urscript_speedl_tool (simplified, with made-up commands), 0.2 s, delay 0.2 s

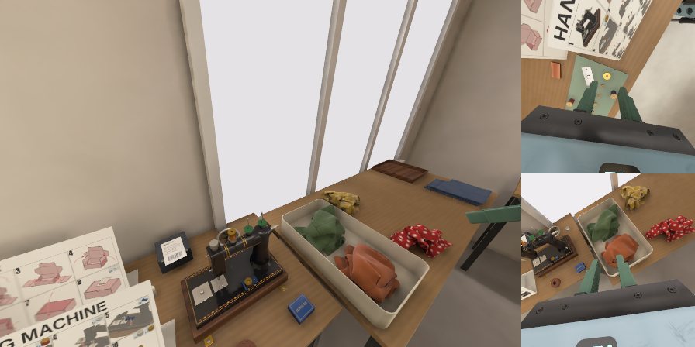R 415 215 252, -16 73 66, 97 1 23, 30. L -600 386 -48, 0 100 1, 65 0 -76, 37. Base. Camera 1463, 0 45 89, 100 0 0

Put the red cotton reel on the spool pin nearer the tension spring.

right: speedl(in_tool([0.000, 0.000, 0.000, 0.00, 0.00, 0.00]), a=5)
right: rq_move(186)
left: speedl(in_tool([-0.233, -0.080, 0.138, -0.02, 0.02, -0.48]), a=5)
left: rq_move(168)
set_base([0.000, 0.000, 0.00])
